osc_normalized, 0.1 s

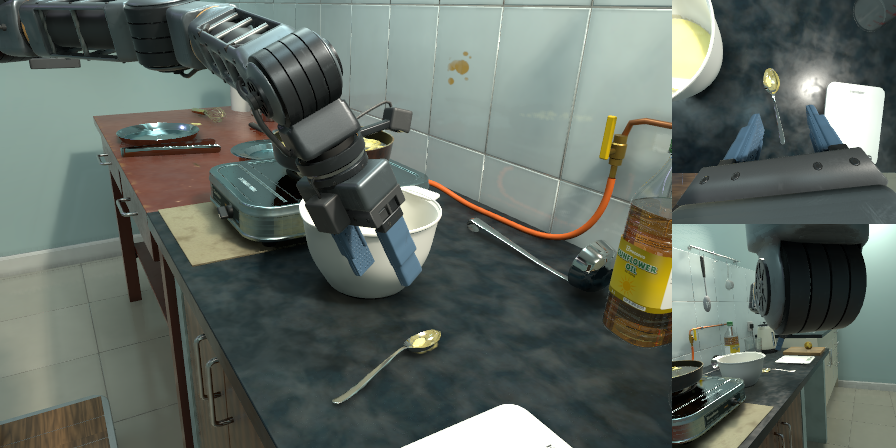R 664 -713 146, 42 -10 -90, 25 -94 22, 60. Camera 368 -1147 410, 44 81 -38, 88 -47 1

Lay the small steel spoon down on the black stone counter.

done
